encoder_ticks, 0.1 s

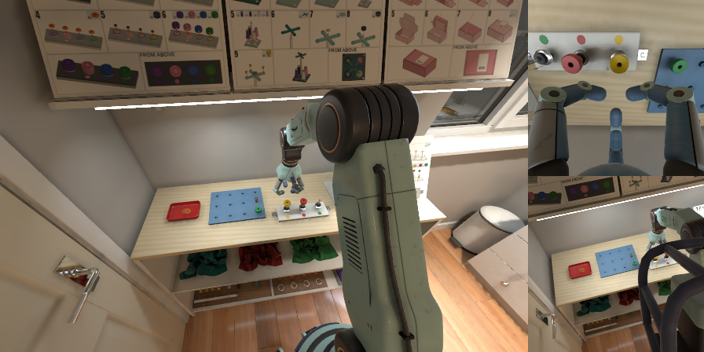R joints 15 27 95 2 50 -59, 494 -137 101, 0 -1 -100, 73 68 0, 31, tips 0 -23 133, 20 12 132, -20 12 133. Torso joints 288. Base. Head -25 42. Camera 48 175 666, 67 -31 -67, -42 -91 0
2220,2360,3131,2069,2621,1372,31,0,-23,133,20,12,132,-20,12,133,288,0,0,2048,1765,2525

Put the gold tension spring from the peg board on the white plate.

2160,2386,3079,2065,2644,1435,31,0,-24,133,20,12,132,-20,12,133,288,0,0,2048,1765,2525
